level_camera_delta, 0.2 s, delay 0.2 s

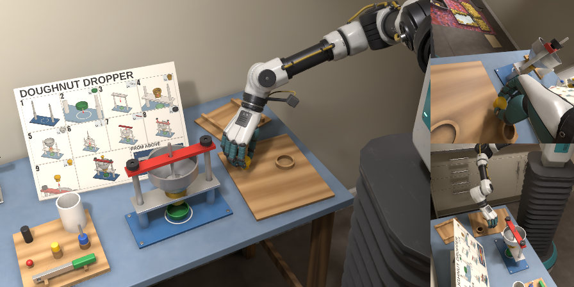R 31 936 1079, 0 100 0, -58 0 -81, 23, tips 15 28 124, 21 66 125, 3 66 125, -13 61 122, -28 63 109. Base. Camera 1000, -3 63 78, 100 5 0

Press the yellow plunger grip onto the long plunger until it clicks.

R495475500500500500485t501516496i499489497m501494498r500500500l500500500 B500500500
